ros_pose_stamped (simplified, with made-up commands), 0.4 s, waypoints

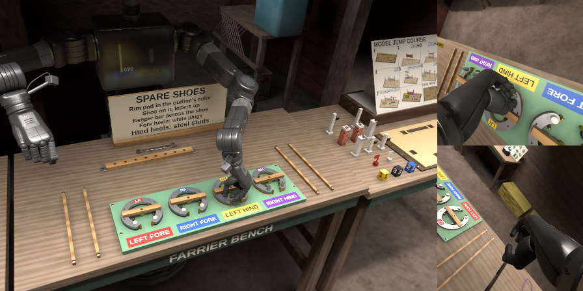R 524 -357 301, 0 1 -100, 94 35 0, 10, tips 17 29 106, 17 65 108, 7 43 74, -10 40 66, -22 39 59. L 581 169 53, -21 -31 -93, -51 -77 37, 9, tips 15 -33 124, 24 -59 126, 6 -54 126, -10 -40 66, -21 -39 59. Base. Camera 1366 -294 920, -72 37 -59, 41 91 7
right_pose: {position: {x: 0.5244, y: -0.3574, z: 0.3007}, orientation: {x: -0.572, y: -0.820, z: -0.002, w: 0.003}}
right_gripper: {position: 0.0097}
right_thumb: {thumb_x: 0.0173, thumb_y: 0.0294, thumb_z: 0.1059}
right_index: {index_x: 0.0174, index_y: 0.0650, index_z: 0.1079}
right_middle: {middle_x: 0.0065, middle_y: 0.0432, middle_z: 0.0741}
right_ring: {ring_x: -0.0098, ring_y: 0.0405, ring_z: 0.0659}
right_little: {little_x: -0.0216, little_y: 0.0395, little_z: 0.0594}
left_pose: {position: {x: 0.5807, y: 0.1687, z: 0.0527}, orientation: {x: 0.940, y: -0.284, z: -0.054, w: 0.182}}
left_gripper: {position: 0.0088}
left_thumb: {thumb_x: 0.0152, thumb_y: -0.0327, thumb_z: 0.1243}
left_index: {index_x: 0.0238, index_y: -0.0588, index_z: 0.1256}
left_middle: {middle_x: 0.0064, middle_y: -0.0541, middle_z: 0.1259}
left_ring: {ring_x: -0.0097, ring_y: -0.0402, ring_z: 0.0659}
left_little: {little_x: -0.0214, little_y: -0.0394, little_z: 0.0592}
base: {forward: 0.0000, left: 0.0000, turn_left: 0.000}

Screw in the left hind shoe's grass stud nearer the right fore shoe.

right_pose: {position: {x: 0.5243, y: -0.3572, z: 0.3008}, orientation: {x: -0.572, y: -0.820, z: -0.002, w: 0.003}}
right_thumb: {thumb_x: 0.0173, thumb_y: 0.0295, thumb_z: 0.1061}
right_index: {index_x: 0.0173, index_y: 0.0648, index_z: 0.1080}
right_middle: {middle_x: 0.0065, middle_y: 0.0433, middle_z: 0.0743}
right_ring: {ring_x: -0.0098, ring_y: 0.0405, ring_z: 0.0657}
right_little: {little_x: -0.0215, little_y: 0.0395, little_z: 0.0595}
left_pose: {position: {x: 0.5808, y: 0.1672, z: 0.0511}, orientation: {x: 0.791, y: -0.581, z: -0.112, w: 0.156}}
left_gripper: {position: 0.0000}
left_thumb: {thumb_x: 0.0163, thumb_y: -0.0486, thumb_z: 0.1194}
left_index: {index_x: 0.0226, index_y: -0.0502, index_z: 0.1228}
left_middle: {middle_x: 0.0054, middle_y: -0.0489, middle_z: 0.1223}
left_ring: {ring_x: -0.0097, ring_y: -0.0402, ring_z: 0.0617}
left_little: {little_x: -0.0204, little_y: -0.0394, little_z: 0.0562}
base: {forward: 0.0000, left: -0.0002, turn_left: 0.000}
